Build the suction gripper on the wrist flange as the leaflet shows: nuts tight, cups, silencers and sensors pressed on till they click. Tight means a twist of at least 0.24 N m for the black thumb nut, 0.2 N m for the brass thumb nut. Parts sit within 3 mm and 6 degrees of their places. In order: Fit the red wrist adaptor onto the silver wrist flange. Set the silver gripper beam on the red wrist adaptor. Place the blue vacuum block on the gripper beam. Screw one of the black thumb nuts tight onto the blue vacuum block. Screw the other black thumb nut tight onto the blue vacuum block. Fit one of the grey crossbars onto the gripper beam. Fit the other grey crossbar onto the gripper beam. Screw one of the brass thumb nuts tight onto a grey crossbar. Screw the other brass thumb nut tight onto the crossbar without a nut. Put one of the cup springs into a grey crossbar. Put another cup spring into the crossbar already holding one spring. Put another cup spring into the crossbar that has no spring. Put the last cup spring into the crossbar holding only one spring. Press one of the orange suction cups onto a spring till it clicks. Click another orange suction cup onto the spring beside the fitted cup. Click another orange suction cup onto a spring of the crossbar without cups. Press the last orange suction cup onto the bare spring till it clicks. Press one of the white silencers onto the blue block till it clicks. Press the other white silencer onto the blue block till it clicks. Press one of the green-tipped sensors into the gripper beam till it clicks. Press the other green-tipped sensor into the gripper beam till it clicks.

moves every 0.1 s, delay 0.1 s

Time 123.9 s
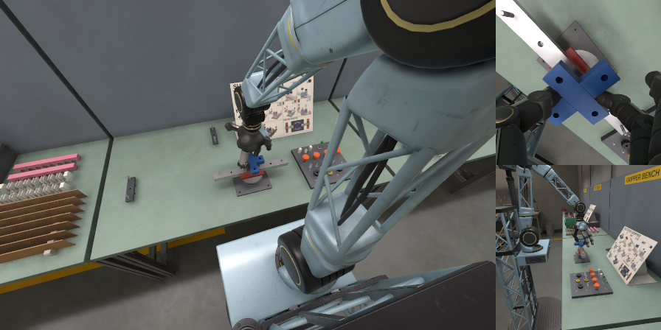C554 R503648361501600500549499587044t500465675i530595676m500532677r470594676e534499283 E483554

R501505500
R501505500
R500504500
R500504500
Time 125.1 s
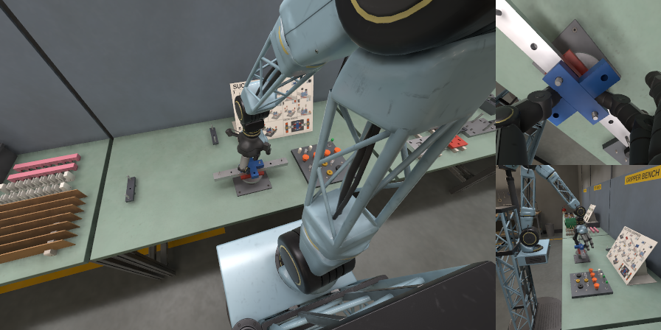C554 R503655361501600500549499587044t500465675i530595676m500532677r470594676e532500289 E483554

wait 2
R500501500t500514497m500479494
Rt500501500m500498500
Rt500499500m500501500
hold
Rt500499500
Rt500499500m500501500
Rt500496500m500504500
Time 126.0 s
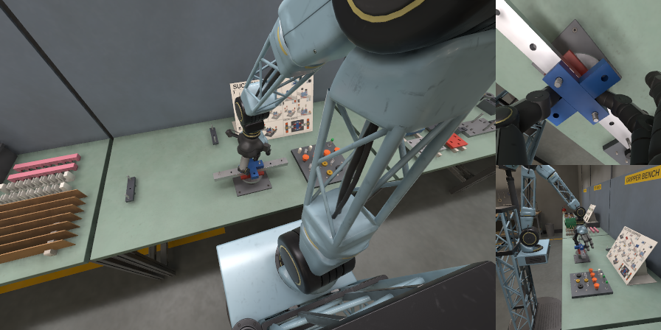C554 R503656361501600500549499587049t500462676i530595676m500535678r470594676e532500290 E483554

Rt500493500i500515492m500508500r500515492
Rt500492500i500520489m500508500r500517491
Rt500496500i500519488m500504500r500517490
Rt500499500i500515489r500516489
Ri500511491r500513490
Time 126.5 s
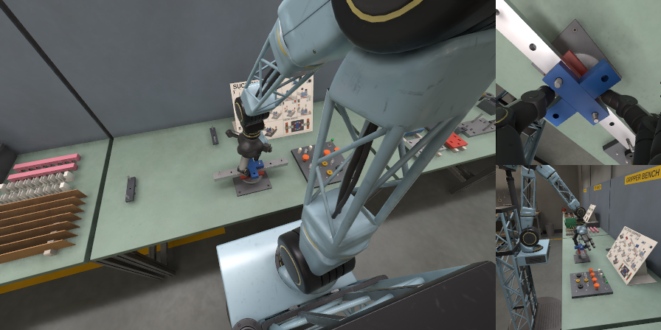C554 R503656361501600500549499587063t500456676i530613667m500542678r470610668e532500290 E483554

Rr500510492
R501499500i500504497
R501493500i500502498
R502482500
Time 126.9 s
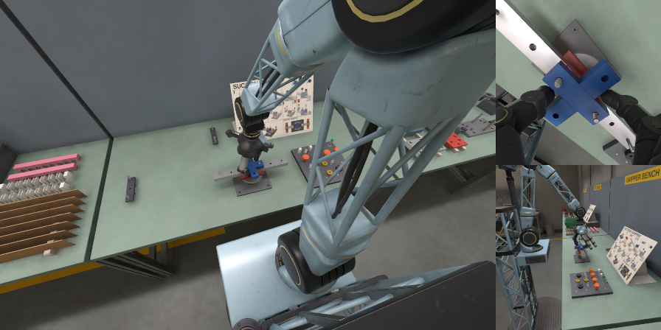C554 R503656361501600500549499587063t500456676i530624658m500542678r470624658e532500290 E483554

R506473500t500503500m500497500
R514471501t500506500m500494500
R525478503500504500500t500509500m500491500
R536490505500513500500t500503500m500499500
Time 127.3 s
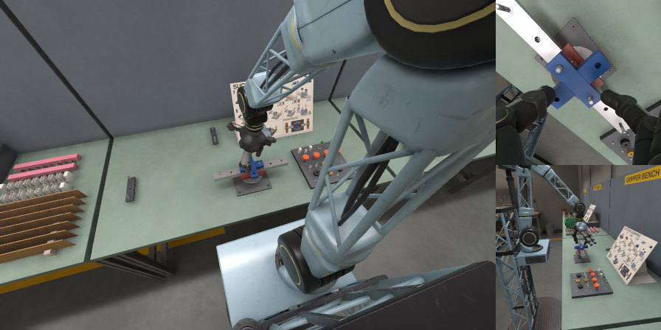C554 R506646362501600501549499587059t500458676i530620661m500540678r470625657e536499281 E483554

R546501506500519500500t500506499i500504497m500491499r500498501
R551508507500519500500t500501500i500505495m500500501r500500499
R554511507500517499500t500504500m500497500r500501499
R555512506500516499500t500501500m500499500
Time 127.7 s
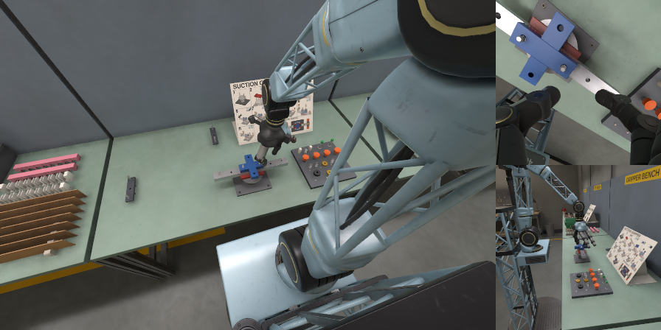C554 R523645364500600501567500574046t500464675i530622660m500533677r470623658e538499278 E483554

R555512506500516499500t500510498i500498502m500483496r500498502
R555511506500517499500t500500501i500501499m500500501r500500501
R555511507500517499500t500500501m500501501
R555512507500517499500t500499501
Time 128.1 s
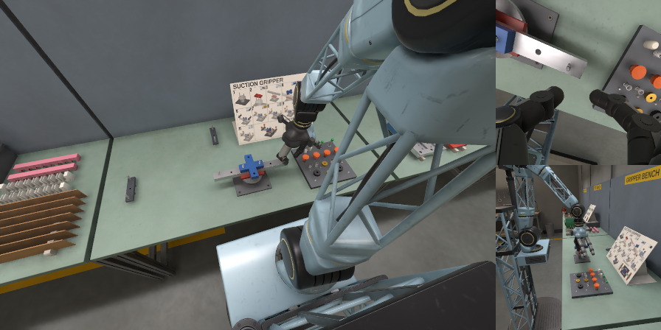C554 R546650367500600500583500556033t500469675i530623658m500525676r470624658e540499284 E483554

R555512507501516498500
R555512507501516498500
R555511507500517498500
R556511507500517499500
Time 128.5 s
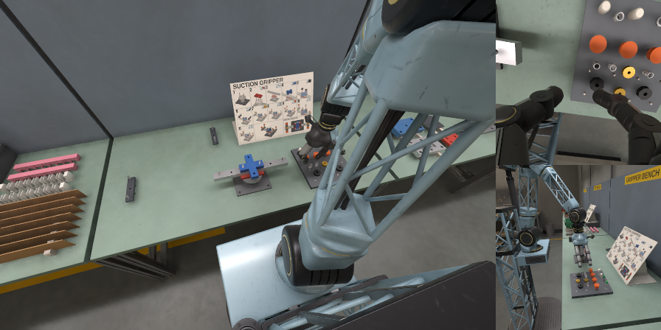C554 R569654370500600501594499535039t500467676i530625657m500530678r470624657e542501295 E483554

R555511507500516499500
R555512506501516499500
R550513506501516499500
R541514505500514499500
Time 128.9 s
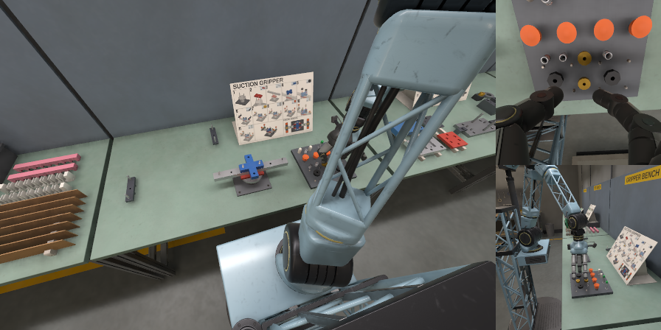C554 R592659372500600500599500512039t500467676i530625656m500530678r470624657e547504308 E483554

R529517504500509498500
R517522503500504498500
R508521501
R502512500
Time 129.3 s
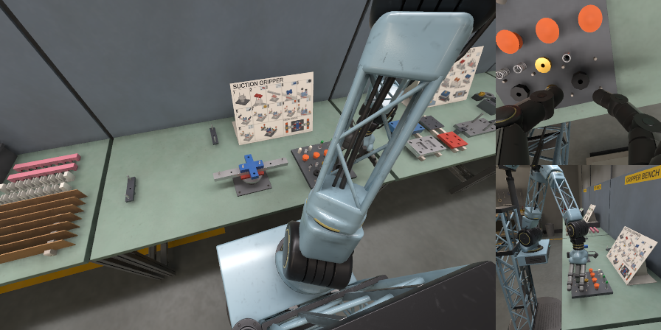C554 R605666374501600500600499497039t500468676i530625656m500530678r470624657e553509320 E483554

hold
hold
R500500500
R500505500500502500500m500501500
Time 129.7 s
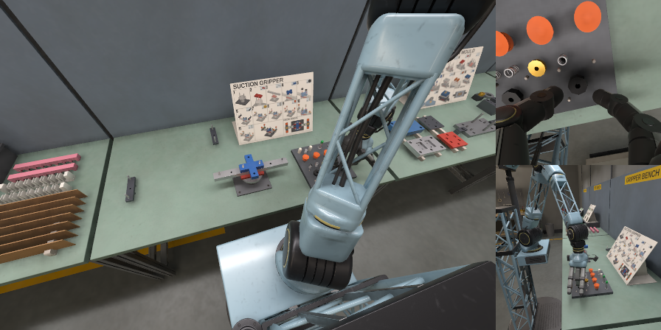C554 R606669374502600500600498497039t500468676i530625656m500530678r470624657e554510322 E483554

R500514500500504500500
R500520500500504500500t500503500m500497500
R500517500t500505500m500495500
R500510499t500505500
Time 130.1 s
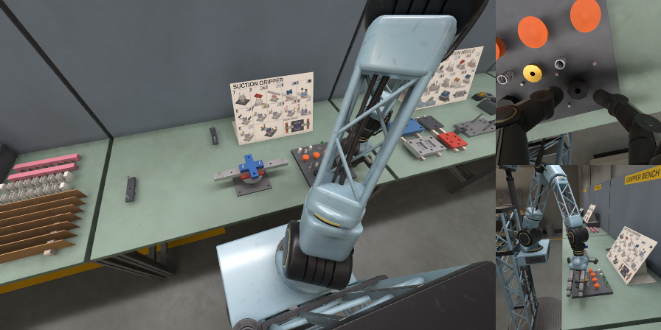C554 R606674374502600499600498493039t500468676i530625656m500530678r470624657e555512326 E483554

R499504500501501500500t500505500m500495500
Rt500505500m500495500
Rt500505500m500495500
Rt500503499i500499501m500495498r500499501
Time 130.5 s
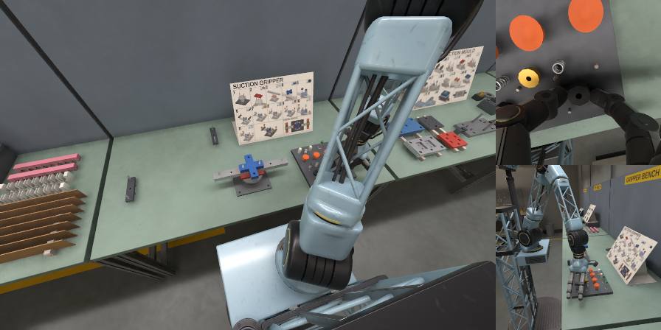C554 R606677374502600500600498492028t500473676i530625656m500525678r470624657e556513328 E483554

Rt500507498i500496503m500489496r500494505
R497495499500499500500t500511496i500493506m500482493r500493506
R489485499500496500500i500492506m500483494r500492506
R475478497500493500500t500512496i500492506m500483494r500492506
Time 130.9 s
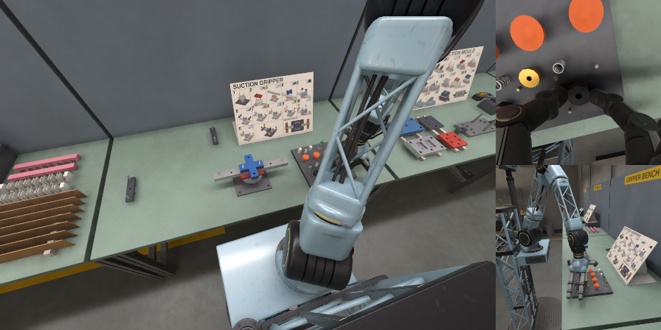C554 R605677374502600500600499492025t500474676i530621659m500523678r470620661e556513327 E483554

R460478495500489500500i500492506r500492506
R449480495499485500500i500492505r500492505
R446480494499484500500i500492505r500492505
R445480494500484500500i500492505r500492505
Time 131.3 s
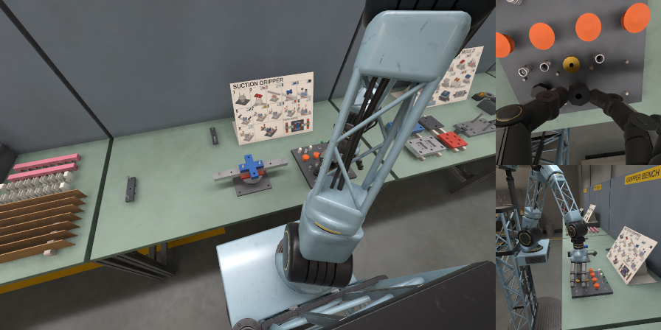C554 R591668372502600501600498508025t500475676i530611667m500523677r470610668e547507315 E483554

R446480494500484501500i500494504r500492505
R446480494499484501500i500494504r500492504
R446480495499484501500i500493504r500494503
R445480495500484501500i500493504r500495502
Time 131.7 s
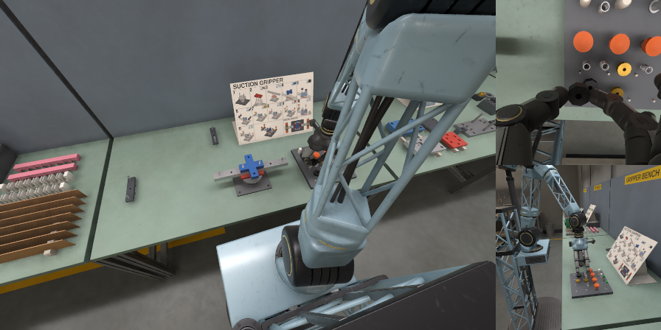C554 R568659370502600501595497530025t500475676i530603672m500523677r470601674e541502299 E483554

R445480495500484501500i500493503r500496502
R446480494499485501500
R446480495499485501500
R446480495499484501500
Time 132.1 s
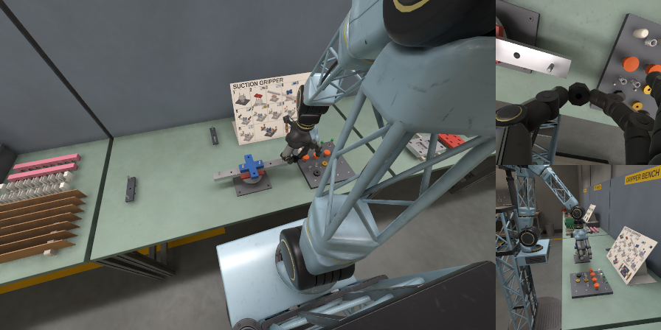C554 R545651367502600502586497551025t500475676i530595676m500523677r470595676e539499285 E483554

R446480494499484501500
R448482495500484501500
R453486496500485501500
R462496497499488501500
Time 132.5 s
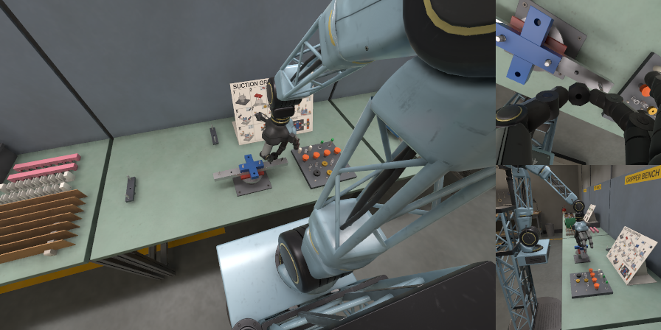C554 R523643365502600502572497569025t500475676i530594676m500523678r470595676e539499277 E483554

R476511498
R488518499499498501500
R496512500
hold
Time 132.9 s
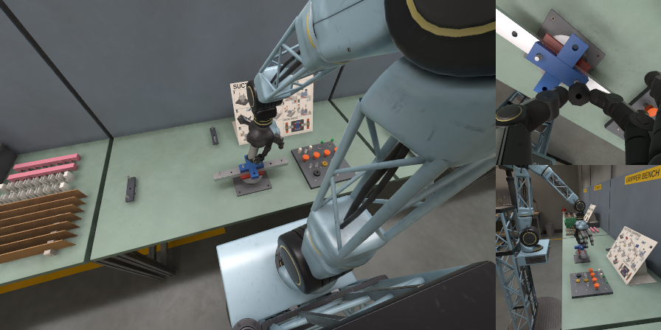C554 R512645364502600501564497577025t500475676i530594676m500523677r470595676e537499280 E483554

hold
hold
hold
hold
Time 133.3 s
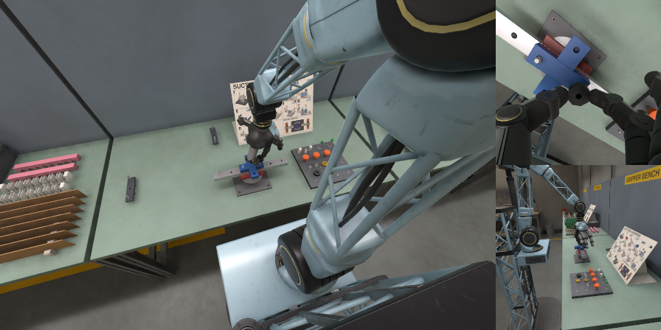C554 R512646364502600501564498577025t500475676i530594676m500523678r470595676e536499281 E483554

R500501500501500501500
R500502499
R500504498
R500505499
R500506500
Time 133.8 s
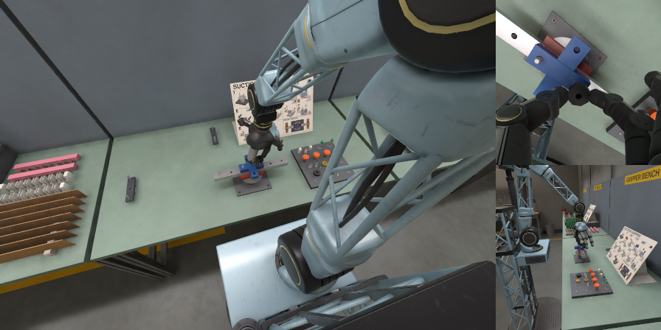C554 R511647363501600502564498577025t500475676i530594676m500523677r470595676e536499281 E483554

R500506500
R500506500
R500505500
R500503500
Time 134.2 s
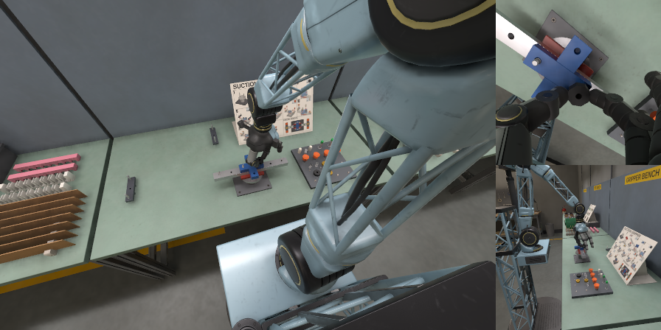C554 R511649363501600502564498577025t500475676i530594676m500523678r470595676e535499283 E483554

R500500500
hold
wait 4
R502501504499500501500t500506498m500490497
R503502509498500501500t500501500m500499500
